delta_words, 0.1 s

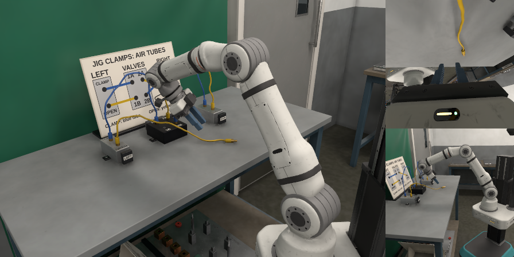R 11 493 1072, 61 79 -3, 32 -21 93, 28. Base. Camera 598, -1 43 90, 100 3 0

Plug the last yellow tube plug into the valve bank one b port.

R right 40 down 11 away 31 tipnear 10 ccw 10 tipright 7 B500500500
